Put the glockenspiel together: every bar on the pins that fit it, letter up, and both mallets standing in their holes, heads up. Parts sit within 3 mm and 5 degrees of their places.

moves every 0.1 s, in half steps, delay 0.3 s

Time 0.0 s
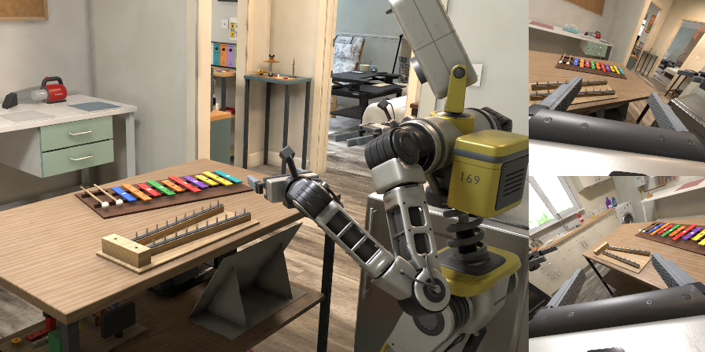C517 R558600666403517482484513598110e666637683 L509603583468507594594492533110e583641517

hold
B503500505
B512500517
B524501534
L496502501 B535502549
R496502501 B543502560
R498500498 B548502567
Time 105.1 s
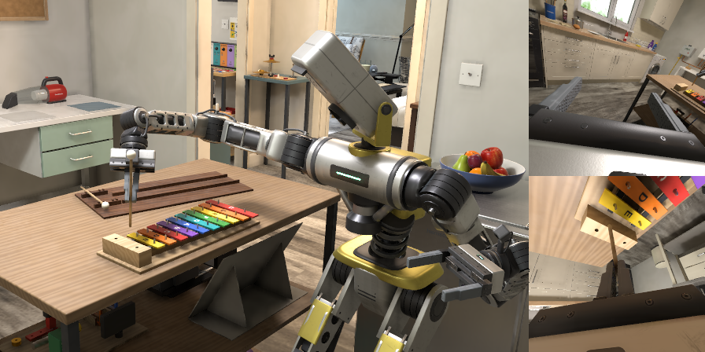C517 R422628599504580440599505513006e465598686 L579626503405507469469492595110e645665576

R505520487
R500514498498500500500
hold
hold
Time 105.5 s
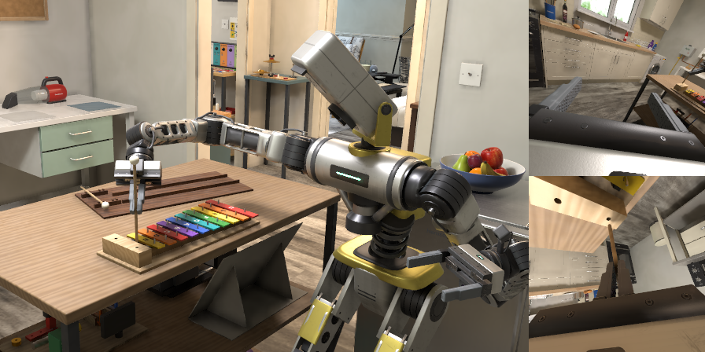C517 R427630586506569428600500508006e465600685 L578626503405507469469492595110e645665576

hold
R500502502
R498504500
R498508500
R500512500
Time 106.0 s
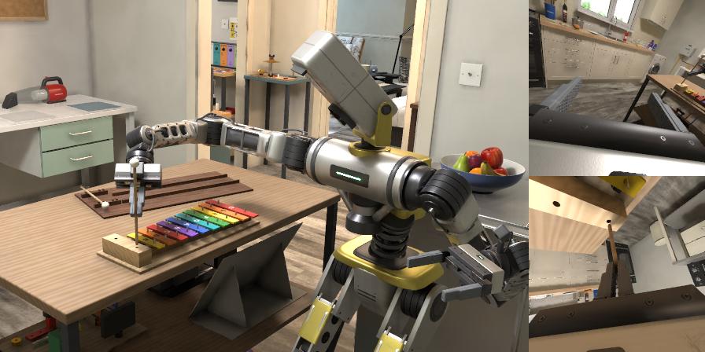C517 R427632586506569427600500509006e465600685 L579626503405507469469492595110e645665576

R502512500
R500512500
R500512500
R500512500
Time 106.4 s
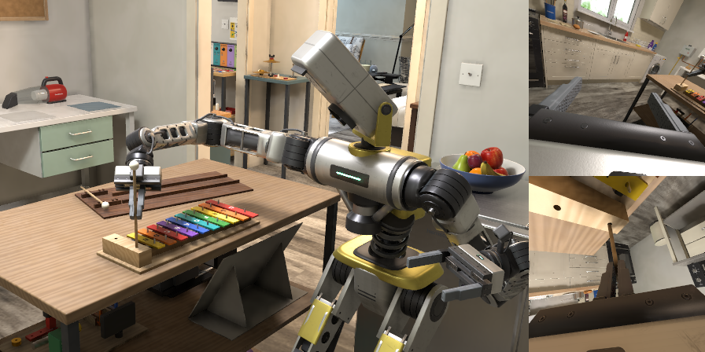C517 R427634586506569427600500509006e465601685 L578626503405507469469492595110e645665576

R500510500
R500512500
R500512500
R500512502
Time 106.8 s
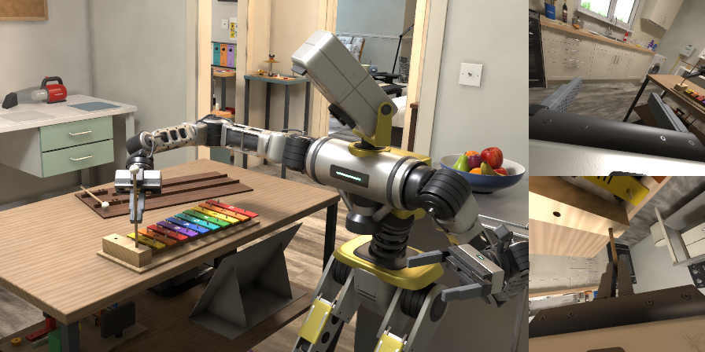C517 R427636586506569427600500509006e465601685 L579626503405507469469492595110e645665576

R500510502
R500510502498500500500
R500512502
R500512502
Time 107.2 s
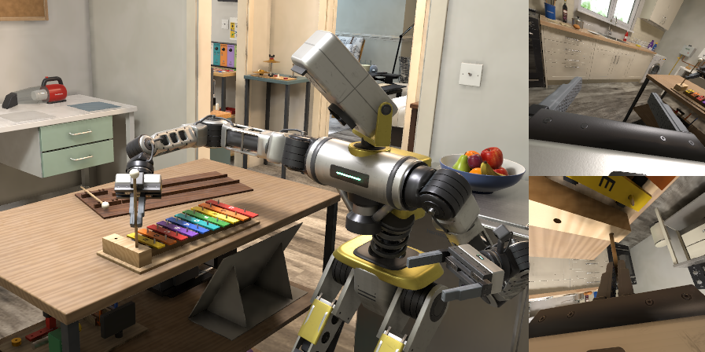C517 R427639586506569427600500509006e465602686 L579626503405507469469492595110e645665576

R500510502
R500510502
R500512502500500502500
R500514502
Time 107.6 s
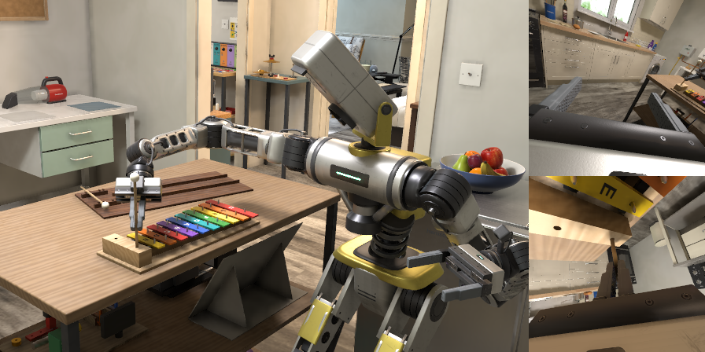C517 R427641587507568427600500509006e465602686 L579626503405507469469492595110e645665576

R500510502
hold
R498502502
hold
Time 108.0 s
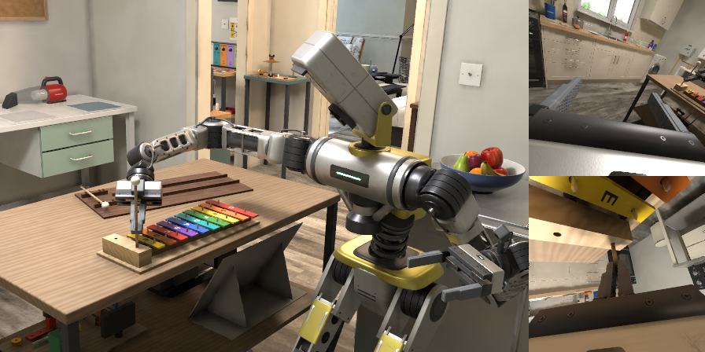C517 R427643587506567426600500509006e465603686 L579626503405507469469492595110e645665576

R500500500500500500500
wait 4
R500500500500500500521
hold
hold
hold
R499498504
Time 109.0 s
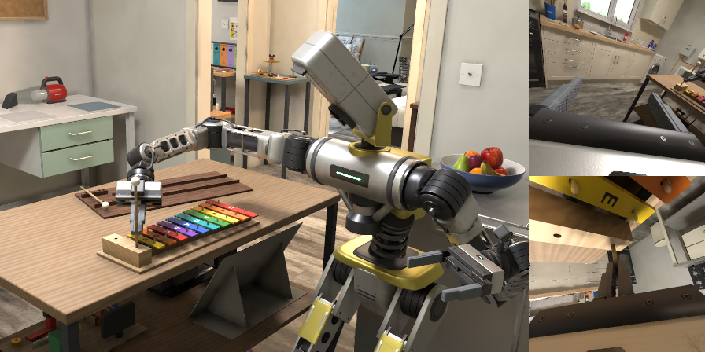C517 R427643587506567426600500509017e465603686 L579626503405507469469492595110e645665576

R497492514
R495482530
R493468550502500500500
R484468572509498504500
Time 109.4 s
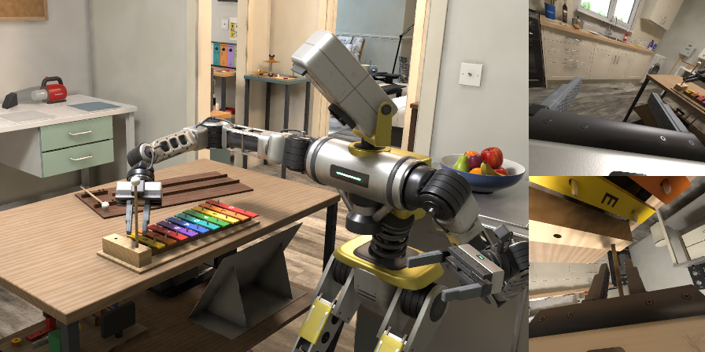C517 R427643587506567426600500509027e465603687 L578626503405507469469492595110e645665576

R466484599524496512500
R450502614537494518500
R441514618542494522500
R436518619546492525500
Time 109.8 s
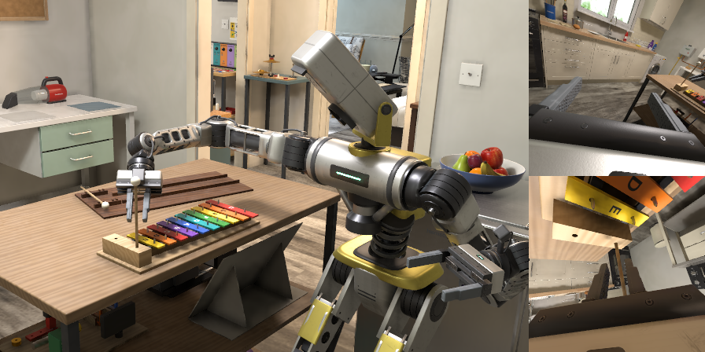C517 R425638597506569428600501509027e469603692 L579626503405507469469492595110e645665576

R435520619546492525500
R435518619546492523500
R436518621548494523500
R436518619548492525500
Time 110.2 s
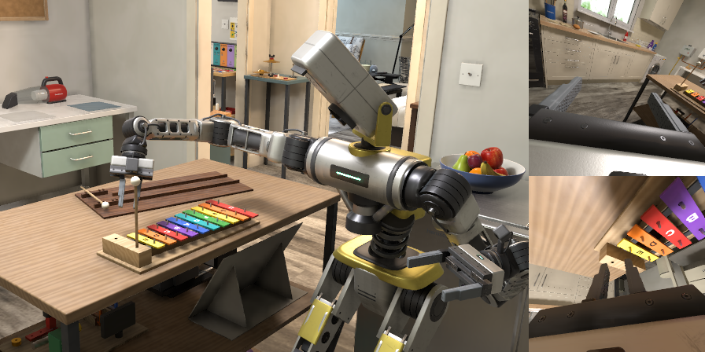C517 R414640622497587451598513516027e471603694 L579626503405507469469492595110e645665576

R435516619548492525500
R434514621548492525500
R434512621546492525500
R434512621546492525500
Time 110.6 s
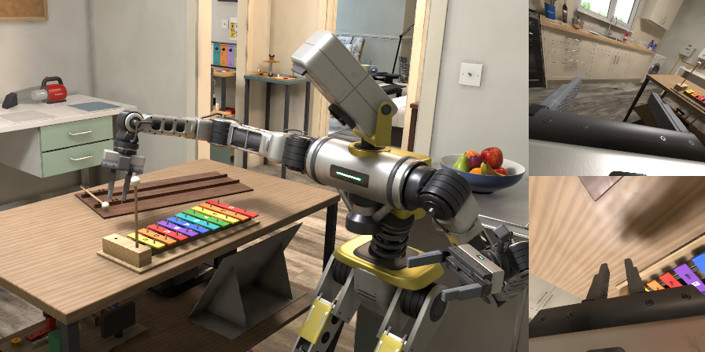C517 R400643648483597481594522527027e471603694 L579626503405507469469492595110e645665576

R433510618548492525500
R433510618548492525500
R433508616548492525500
R441506606542492522500
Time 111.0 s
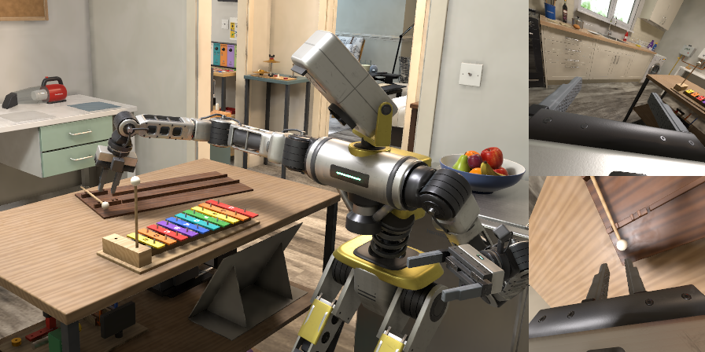C517 R386646673466593512587527540027e471603694 L579626503405507469469492595110e645665576

R453504582533494518500
R468502552524496513500
R483500523
R495500505
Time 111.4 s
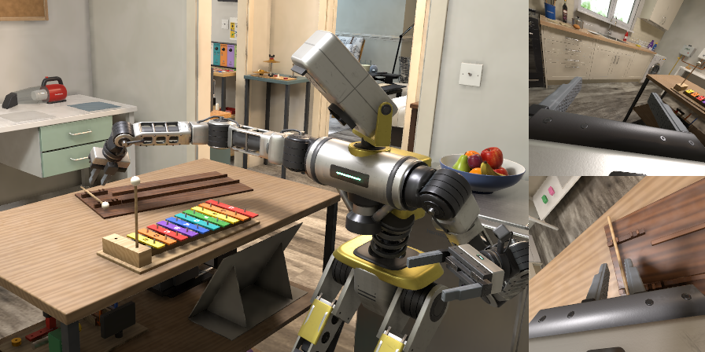C517 R373647698451578538581525553027e471605694 L578626503405507469469492595110e645665576

hold
hold
R497514497500500500492
R493528494500502500500
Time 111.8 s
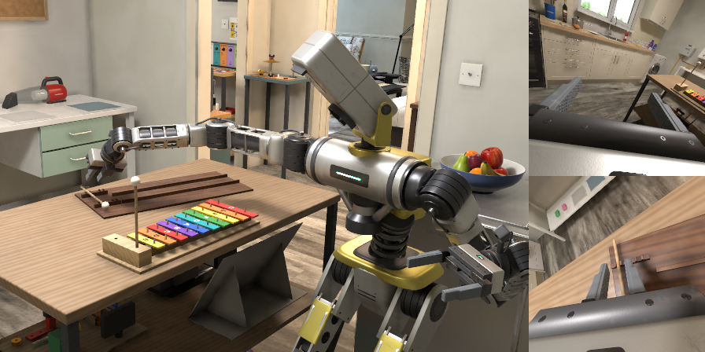C517 R369648705446571545578524557027e470605693 L579626503405507469469492595110e645665576

R490548492
R486558489500502500500
R489546493
R495524495
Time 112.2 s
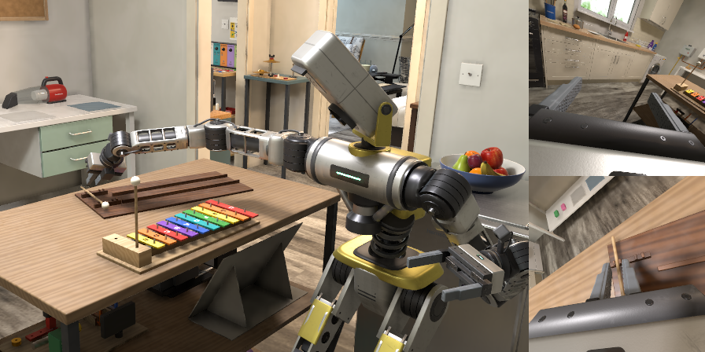C517 R368652704446571545579524557019e469605692 L579626503405507469469492595110e645665576

hold
hold
R500500500
hold
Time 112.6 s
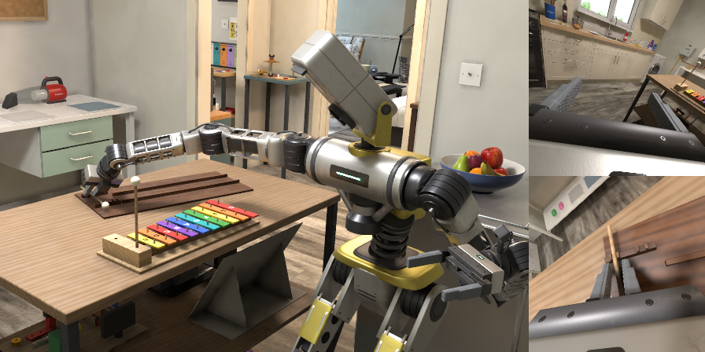C517 R366660703446571546579524556019e466607688 L579626503405507469469492595110e645665576

R500500500500500500481
hold
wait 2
R500498500
R500486500
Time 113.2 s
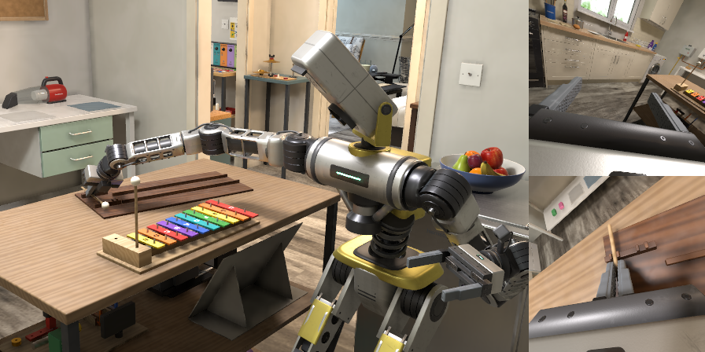C517 R366660703446571546579524556006e466607688 L579626503405507469469492595110e645665576

R500470500
R501446494498500500500
R508428481492502498500
R524428450479508493500
R539440417464514488500
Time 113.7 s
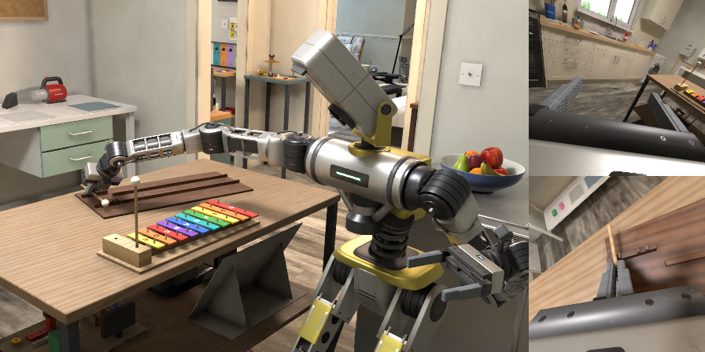C517 R366657703446571545579524556006e466607688 L578626503405507469469492595110e645665576

R546460396456516486500
R550478388452516485500
R550488386452516485500
R551488384452516485500
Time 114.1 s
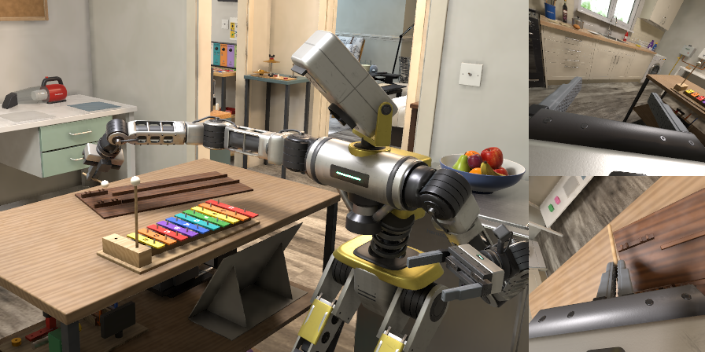C517 R371643692452580537583528548006e467604690 L579626503405507469469492595110e645665576

R551486384451516483500
R551486384451516483500
R549486384450516485500
R549484382450516485500
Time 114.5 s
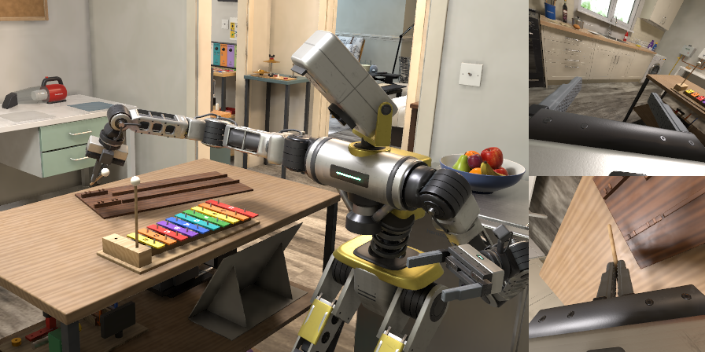C517 R382638669463592512591533527006e467603689 L578626503405507469469492595110e645665576

R549482384450516485500e504496501
R549482384453516483500e503496503
R549480384451516483500e505500505
R549480384450516485500
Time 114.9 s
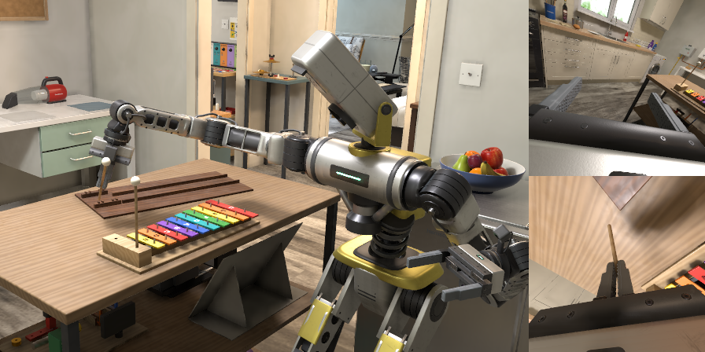C517 R392635644473595482596528505006e467603689 L579626503405507469469492595110e645665576

R548480386450516485500
R547484390452514485500
R537496408460512487500
R527510432470510489500
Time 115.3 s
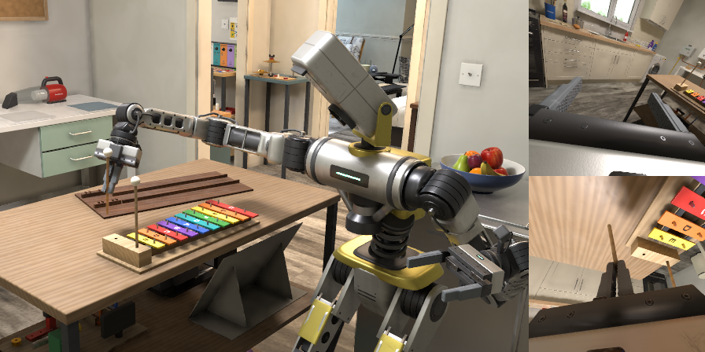C517 R402630620479585452598516486006e468602690 L578626503405507469469492595110e645665576

R514520464483506494500
R505522489
R500514498
hold
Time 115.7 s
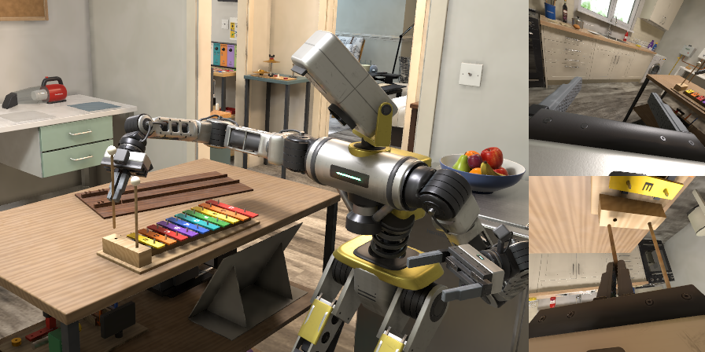C517 R410629600481571432597501475006e468604691 L579626503405507469469492595110e645665576

hold
hold
R500502500
R500504500498500500500
